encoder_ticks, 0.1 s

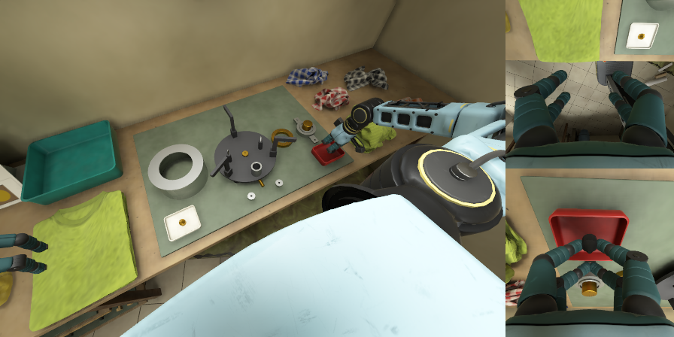R joints 90 106 -123 99 84 -44 -91, 317 -561 71, 22 -2 -98, 8 100 0, 14, tips 18 -15 130, 19 15 130, -19 5 126, -19 -5 127. L joints 98 84 -84 132 -79 98 -48, 346 293 314, 0 -2 -100, -11 -99 2, 62, tips 19 39 131, 19 -39 131, -19 -39 131, -19 39 131. Torso joints 781. Base. Head -34 59. Camera 108 -39 666, 43 -29 -86, -56 -83 0
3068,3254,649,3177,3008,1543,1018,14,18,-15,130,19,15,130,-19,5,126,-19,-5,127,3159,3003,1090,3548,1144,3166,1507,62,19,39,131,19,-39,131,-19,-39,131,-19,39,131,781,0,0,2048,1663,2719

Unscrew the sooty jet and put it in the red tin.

3066,3244,639,3169,3009,1554,1027,0,18,8,119,19,-20,108,-19,-17,112,-19,18,111,3159,3003,1090,3548,1144,3166,1507,62,19,39,131,19,-38,131,-19,-38,131,-19,39,131,781,0,0,2048,1663,2719
